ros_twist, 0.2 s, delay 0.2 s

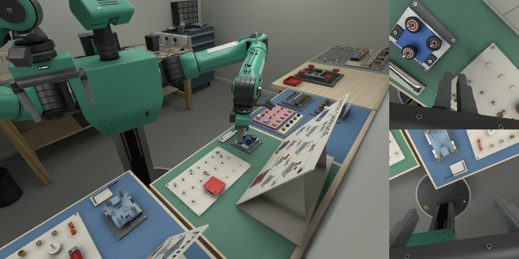R 364 -177 341, 0 0 -100, 0 -100 0, 110. L 458 332 83, 0 0 -100, 72 -69 0, 9. Camera 891 -115 556, -71 40 -58, 52 85 -5

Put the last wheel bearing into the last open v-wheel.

right_twist: {linear: {x: 0.000, y: 0.000, z: 0.000}, angular: {x: 0.00, y: 0.00, z: 0.00}}
right_gripper: {position: 0.110}
left_twist: {linear: {x: 0.022, y: -0.241, z: -0.003}, angular: {x: -0.02, y: 0.01, z: -0.46}}
left_gripper: {position: 0.009}
